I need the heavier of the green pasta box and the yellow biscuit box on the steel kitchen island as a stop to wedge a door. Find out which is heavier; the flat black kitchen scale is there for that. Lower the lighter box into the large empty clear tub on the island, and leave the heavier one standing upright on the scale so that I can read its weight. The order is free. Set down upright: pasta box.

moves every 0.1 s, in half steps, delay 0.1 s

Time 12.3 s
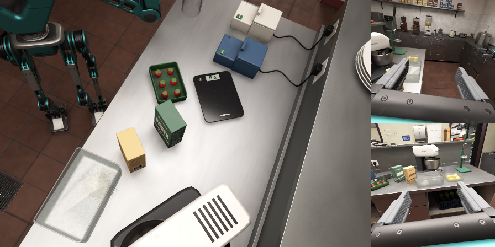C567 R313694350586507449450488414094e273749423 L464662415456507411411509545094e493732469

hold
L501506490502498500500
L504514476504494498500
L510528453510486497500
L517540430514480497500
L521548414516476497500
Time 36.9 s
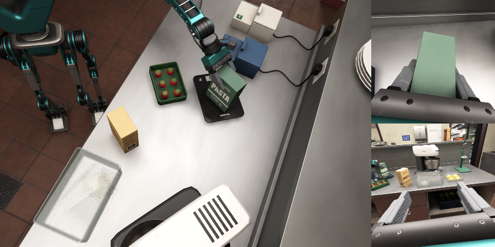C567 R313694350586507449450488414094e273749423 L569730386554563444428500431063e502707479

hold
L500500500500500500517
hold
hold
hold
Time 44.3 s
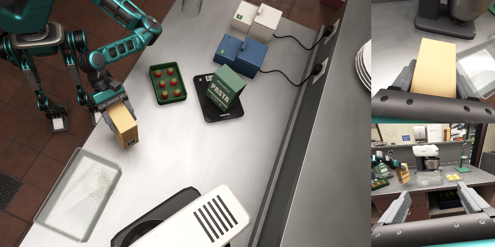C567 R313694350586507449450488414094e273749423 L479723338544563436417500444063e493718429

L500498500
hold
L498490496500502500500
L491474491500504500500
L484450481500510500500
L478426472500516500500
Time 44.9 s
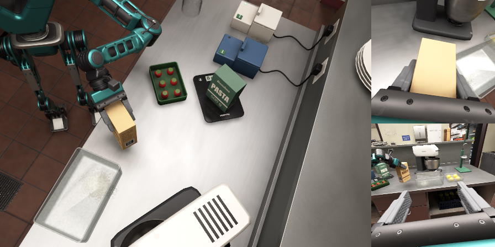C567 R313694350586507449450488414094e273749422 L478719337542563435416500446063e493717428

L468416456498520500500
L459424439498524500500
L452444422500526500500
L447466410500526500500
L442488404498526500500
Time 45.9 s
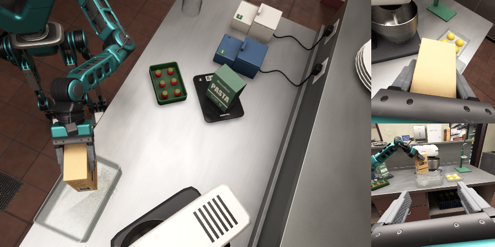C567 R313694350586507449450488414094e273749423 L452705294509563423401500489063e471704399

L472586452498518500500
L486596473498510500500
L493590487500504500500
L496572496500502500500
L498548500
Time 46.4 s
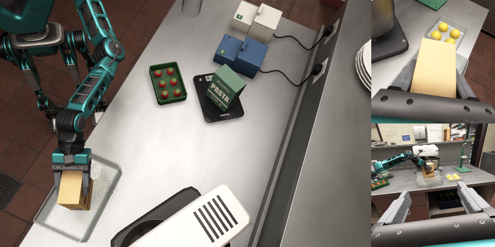C567 R313694350586507449450488414094e273749423 L446728284500563422400500500063e463710396

L502530500
L500516500
L498506502
hold
hold
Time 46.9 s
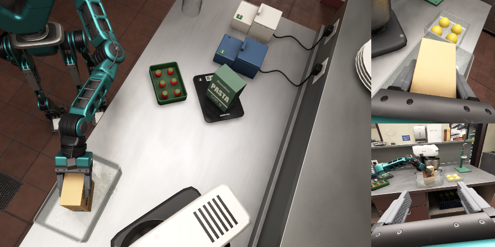C567 R313694350586507449450488414094e273749422 L446734284500563422400501501063e462714397

hold
L502502500500500500517
hold
hold
hold
hold
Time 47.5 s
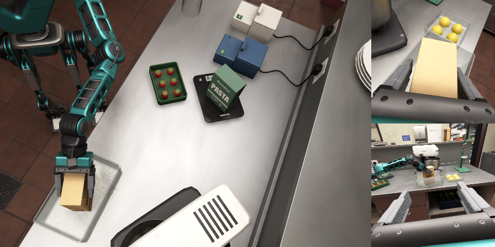C567 R313694350586507449450488414094e273749423 L447734284500563422400501501080e462714397

hold
L498492504500500500514
L499478516
L501458532
L502438548
L500424556
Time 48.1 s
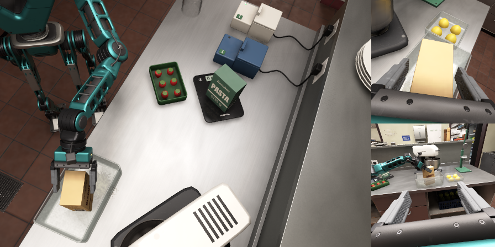C567 R313694350586507449450488414094e273749423 L446729287500563422400501501094e466714399

L501420558
L502432550
L501450538
L500472522
hold
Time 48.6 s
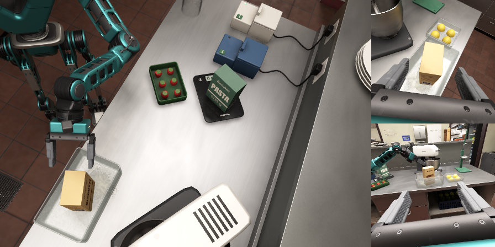C567 R313694351586507449450488414094e273749423 L447710301500563422400501500094e475710403

hold
hold
hold
hold
L500500500
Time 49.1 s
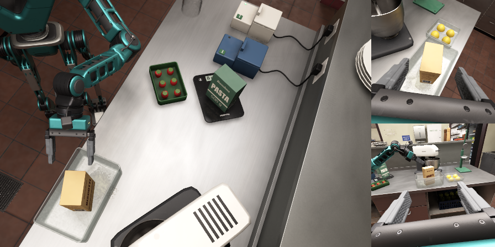C567 R313694351586507449450488414094e273749423 L447709302500563422400501500094e475709404

hold
hold
hold
hold
hold
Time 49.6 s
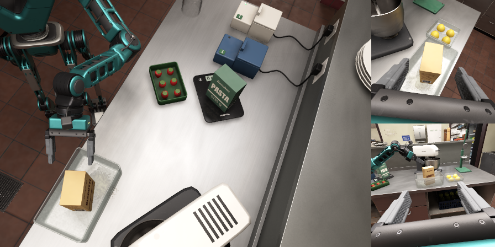C567 R313694351586507449450488414094e273749423 L447709302500563422400501501094e475709404

done
